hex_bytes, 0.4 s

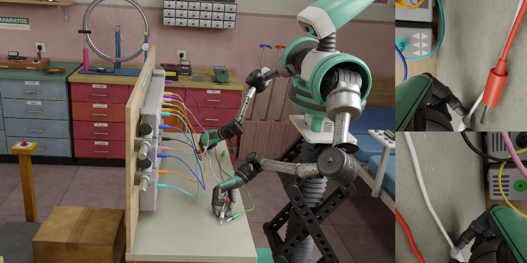R 84 757 1724, -12 73 67, -98 0 -19, 6, tips 15 32 125, 15 62 126, 6 44 74, -10 40 66, -22 39 60. L 133 758 1167, -7 72 -69, 99 0 -10, 8, tips 14 -32 125, 15 -66 125, 6 -43 74, -10 -40 66, -21 -39 59. Base. Camera 1590, 2 36 93, 100 -6 0

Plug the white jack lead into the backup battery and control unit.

7F58017FB800800800FFF80483F7EC80C7BB7E78008008008008008008058007F37F87F87F7800800800FFF8007C080380983F809800800800800800800800800800800800800
